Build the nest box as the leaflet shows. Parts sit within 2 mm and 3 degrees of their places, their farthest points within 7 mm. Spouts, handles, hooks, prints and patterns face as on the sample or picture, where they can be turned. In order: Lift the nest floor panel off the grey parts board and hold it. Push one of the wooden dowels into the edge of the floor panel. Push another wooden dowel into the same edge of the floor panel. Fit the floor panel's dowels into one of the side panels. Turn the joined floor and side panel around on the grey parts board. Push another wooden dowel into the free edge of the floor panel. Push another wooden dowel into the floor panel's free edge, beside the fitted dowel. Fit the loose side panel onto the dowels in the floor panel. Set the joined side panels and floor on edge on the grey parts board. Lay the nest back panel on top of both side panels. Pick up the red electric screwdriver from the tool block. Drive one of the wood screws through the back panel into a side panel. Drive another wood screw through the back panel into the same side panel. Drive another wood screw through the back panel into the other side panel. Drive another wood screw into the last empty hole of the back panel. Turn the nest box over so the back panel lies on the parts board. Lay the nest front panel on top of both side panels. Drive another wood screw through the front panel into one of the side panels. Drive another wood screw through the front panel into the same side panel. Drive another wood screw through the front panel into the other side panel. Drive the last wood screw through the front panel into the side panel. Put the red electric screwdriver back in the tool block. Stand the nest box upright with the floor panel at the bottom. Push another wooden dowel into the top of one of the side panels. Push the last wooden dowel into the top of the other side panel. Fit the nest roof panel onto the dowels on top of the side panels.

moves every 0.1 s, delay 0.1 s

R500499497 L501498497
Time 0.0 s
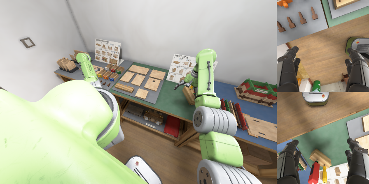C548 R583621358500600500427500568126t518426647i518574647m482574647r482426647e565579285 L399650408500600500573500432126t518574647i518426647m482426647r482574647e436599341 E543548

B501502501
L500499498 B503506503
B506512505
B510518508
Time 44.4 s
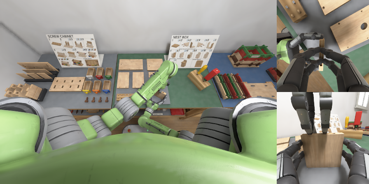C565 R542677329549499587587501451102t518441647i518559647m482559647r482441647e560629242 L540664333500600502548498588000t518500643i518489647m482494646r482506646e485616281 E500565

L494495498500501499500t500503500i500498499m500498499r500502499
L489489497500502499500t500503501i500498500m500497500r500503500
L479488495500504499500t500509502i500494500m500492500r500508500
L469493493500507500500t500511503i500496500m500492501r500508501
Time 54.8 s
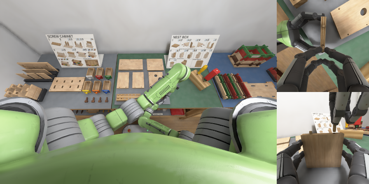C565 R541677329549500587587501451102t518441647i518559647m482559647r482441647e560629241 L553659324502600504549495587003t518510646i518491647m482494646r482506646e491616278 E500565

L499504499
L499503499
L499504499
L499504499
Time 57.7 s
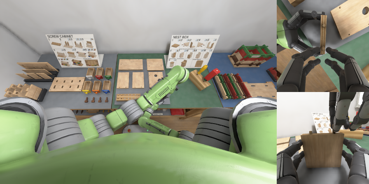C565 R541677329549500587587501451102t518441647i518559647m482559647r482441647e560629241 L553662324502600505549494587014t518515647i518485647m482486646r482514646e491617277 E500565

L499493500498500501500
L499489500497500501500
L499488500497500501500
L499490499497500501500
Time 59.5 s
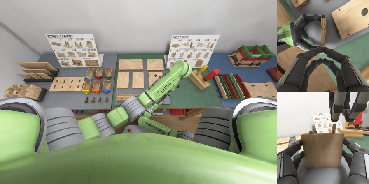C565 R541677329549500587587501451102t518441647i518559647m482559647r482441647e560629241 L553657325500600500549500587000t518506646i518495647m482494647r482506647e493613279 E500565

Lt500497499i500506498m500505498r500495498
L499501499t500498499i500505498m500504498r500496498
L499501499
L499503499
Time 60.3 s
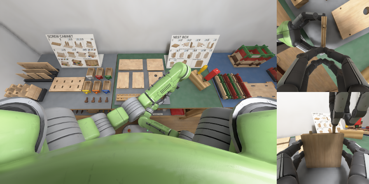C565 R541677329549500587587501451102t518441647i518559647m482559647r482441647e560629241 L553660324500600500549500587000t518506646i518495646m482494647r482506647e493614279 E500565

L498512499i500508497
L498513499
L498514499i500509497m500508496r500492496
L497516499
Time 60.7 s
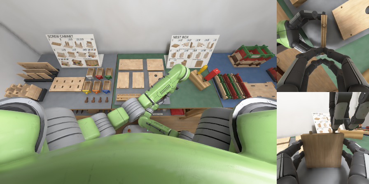C565 R541677329549500587587501451102t518441647i518559647m482559647r482441647e560629241 L553663325500600501549499587000t518505645i518495646m482494646r482506646e493616279 E500565

L497517499
L496518498
L495520498
L495520498
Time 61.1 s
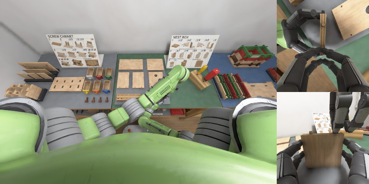C565 R542678329549500587587501451102t518441647i518559647m482559647r482441647e560629242 L554664325500600502549498587000t518502643i518491647m482494646r482506646e493617280 E500565

hold
Lt500498501i500514495m500510496r500490496
Lt500497501i500516495m500511496r500489496
Lt500496500i500517494m500512495r500488495
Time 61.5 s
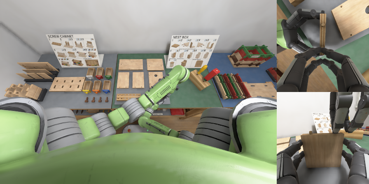C565 R542678329549499587587501451102t518441647i518559647m482559647r482441647e560629242 L554664325500600503549498587000t518502643i518491647m482494646r482506646e493617280 E500565

Lt500495500i500518493m500514494r500486494
Lt500495499i500520492m500515493r500485493
Lt500494498i500521491m500516492r500484492
Lt500493498i500523490m500517491r500483491
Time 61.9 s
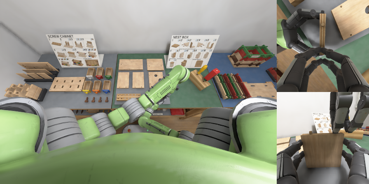C565 R542677329549499587587501451102t518441647i518559647m482559647r482441647e560629242 L554664325500600503549498587000t519501643i518491647m482495646r482505646e493616280 E500565

Lr500482491
L494518498t500497499i500511496m500509496r500491496
L494516498t500501500i500500501m500500501r500500501
L495511498i500499500m500499500r500501500
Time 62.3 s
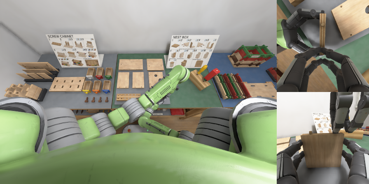C565 R541677329549499587587501451102t518441647i518559647m482559647r482441647e560629242 L554664325500600502549498587000t519501643i518491647m482494646r482506646e493616279 E500565

L496504499498500499500t500502501i500498501m500498500r500502500
L497495499499499499500t500502501i500497500m500498499r500502499
L498484499500497499500t500504501i500497500m500497499r500503499
R499495499 L500471499501493499500t500513502i500492500m500490500r500510500
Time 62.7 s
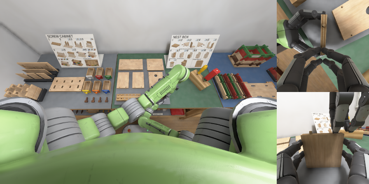C565 R541677328549500587587501451102t518441647i518559647m482559647r482441647e560629241 L553662324500600501548499588000t519503643i518488647m482492647r482508647e492616278 E500565

R499492498 L500462498500489500500t500518503i500487500m500485500r500515500
R500488498502500502500 L500458498499484500500t500520502i500485499m500483500r500518500
R500485499503500506500 L499458499499480500500t500513501i500490499
R500484499506500511500 L498464500499477500500t500507501i500494500
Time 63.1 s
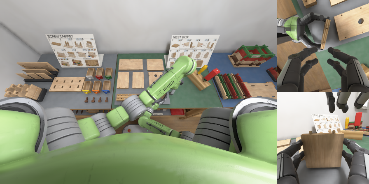C565 R541673329549500587587504451102t518441647i518559647m482559647r482441647e561628240 L553646324500600501530499595031t519523646i518476647m482477646r482523646e494609280 E500565

R500485499509500516500 L497473501499474500500m500497500
R499487499512500520500 L495484501499473500500
R499488499514500523500 L494493501499472500500t500501500
R499491499514500525500 L494498501500472500500
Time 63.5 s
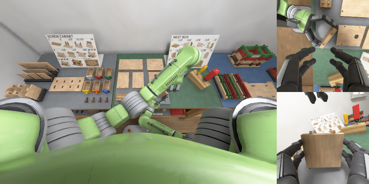C565 R541667328549500587582534454102t518441647i518559647m482559647r482441647e564626238 L552636325500600500491500600039t519527647i518472647m482473646r482528646e495602281 E500565

R499494499514500525500 L494500501500472500500
R499496499515500525500 L494500501500471500500
R499497499515500525500 L495500501500471500500
R499499499514500525500 L495500501500472500500
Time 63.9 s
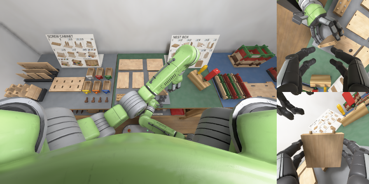C565 R542665328549500587562571466102t518441647i518559647m482559647r482441647e566627236 L550636326500600500449500586040t519528647i518472647m482473646r482528646e494601281 E500565

R499500499514500525500 L494500501500472500500
R499500499514500525500 L494500501500471500500
R499499499515500525500 L495499501500471500500
R499499499515501525500 L495499501500472500500
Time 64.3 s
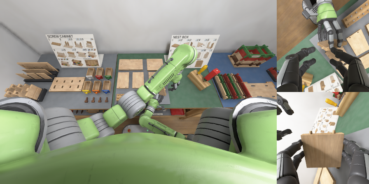C565 R542665328548500588529594483102t518441647i518559647m482559647r482441647e567628236 L548636327500600500417500557040t519528647i518472647m482473646r482528646e492601281 E500565

R499499499514500525500 L495499501500472500500
R499499499514500525500 L495500501500471500500
R499500499514500525500 L495500501500471500500
R499500499514500525500 L495499500500471500500
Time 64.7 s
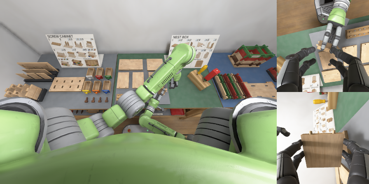C565 R542665329549500587491599505102t518441647i518559647m482559647r482441647e568630235 L546636328500600500401500516040t519528647i518472647m482473646r482528646e492601282 E500565

R499499499514500525500 L495499500500472500500
R499499499515500525500 L495499501500472500500
R498499499515500525500 L496499501500471500500
R499499499514500526500 L496499500501471500500
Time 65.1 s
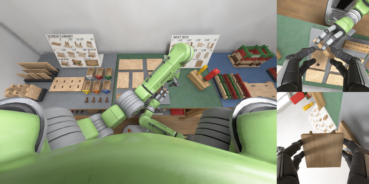C565 R542665329549500587455585525102t518441647i518559647m482559647r482441647e568631235 L545636329500600500404500473040t519528647i518472647m482473646r482528646e491601282 E500565

R499499499514500525500 L495500500501472500500
R499499499515500525500e499499501 L495500500500472500500
R499500499514500525500 L495499501500472500500
R499500499514500525500 L496499501500473500500
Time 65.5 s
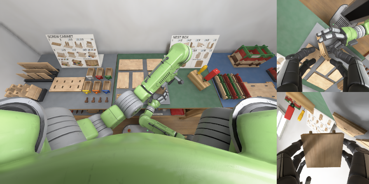C565 R542666329549500587427555541102t518441647i518559647m482559647r482441647e569633235 L543637329499600500424500435040t519528647i518472647m482473646r482528646e490602282 E500565

R499499499514500525500 L496500501500476500500
R499499498513500523500 L497499500500483500500
R499499499512500521500 L497499499500489500500
R499499499510500516500 L498499499500494499500
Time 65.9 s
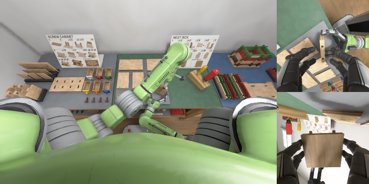C565 R542666328549500587414516548102t518441647i518559647m482559647r482441647e569634235 L542637330499600500448499415040t519528647i518472647m482473646r482528646e489602282 E500565

R499499499506500510500
R499499499503500505500
R499499499
hold
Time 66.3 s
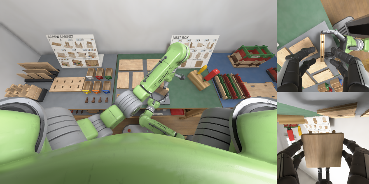C565 R542666329549500587413500549102t518441647i518559647m482559647r482441647e569634235 L542637330500600500451500413040t519528647i518472647m482473646r482528646e489602282 E500565

R499499499500500500500
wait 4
R498499498
hold
hold
L499500498t500499500i500501500
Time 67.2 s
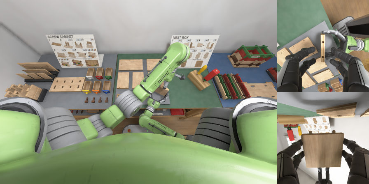C565 R541666328549500587413500549102t518441647i518559647m482559647r482441647e569634235 L542637330500600500450500413040t519528647i518472647m482473646r482528646e489602282 E500565

L499503498t500495500i500505500m500504500r500496500
L499508499
L499515500501499500500t500495500i500505500m500504500r500496500e499508498
L499520500t500499500i500502500m500501500r500499500e496509497
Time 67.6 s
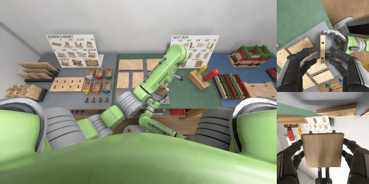C565 R541666328549500587413500549102t518441647i518559647m482559647r482441647e569634235 L542639330500600500451500413032t519524647i518476647m482476646r482525646e489604282 E500565

Re500500500 L499524499t500491498i500514496m500513497r500487497e496513497
Re500499500 L499526499t500499500i500501500m500501500r500499500e497517497
Re500498500 L499525499t500494498i500508497m500508498r500492498e497517498
Re500498500 L499522499501500499500t500504501i500494502m500495502r500504502e497516498
